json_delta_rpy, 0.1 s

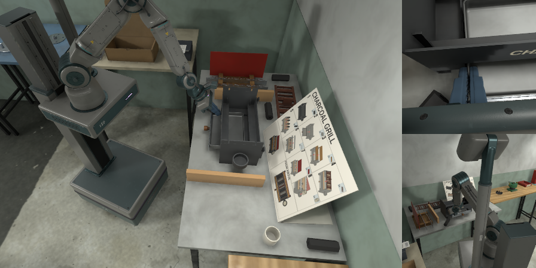R 604 227 48, 58 21 -78, 35 -94 1, 3. Base. Camera 872 -527 857, -27 57 -77, 91 42 0

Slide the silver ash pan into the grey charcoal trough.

{"arm": {"grip": 0.14}}
